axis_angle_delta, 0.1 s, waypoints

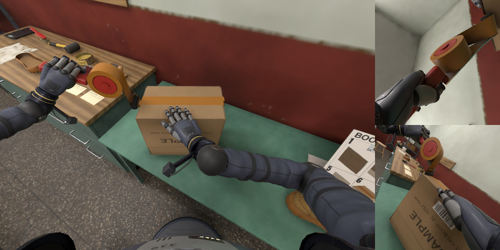R 434 33 997, 39 18 -90, 81 39 43, 30, tips 55 104 75, 26 144 96, 4 154 101, -17 145 98, -40 124 84. L 617 375 1182, 96 -25 16, 29 72 -63, 0, tips 40 -70 103, 19 -31 84, 5 -31 76, -10 -38 78, -18 -29 73. Base. Head 0 52. Camera 124 0 1462, 62 0 -79, 0 -100 0

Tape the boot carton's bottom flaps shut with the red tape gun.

right position: -0.1 -0.1 -0.9; rotation: -0.39 0.89 0.25 2.4; gripper: 1.6; thumb: 0.0 0.0 0.0; index: -0.1 -0.2 0.3; middle: 0.2 -0.8 0.8; ring: 0.0 -0.5 0.4; little: 0.0 0.0 0.0
left position: 0.0 2.0 -4.6; rotation: -1.00 0.02 0.07 13.5; thumb: -0.3 -1.6 -1.6; index: 0.0 0.1 -0.1; middle: 0.0 0.1 -0.5; ring: 0.0 -0.1 -0.2; little: 0.1 0.1 -0.5
base: 0.0 0.0 0.0
head: 0.1 -0.1
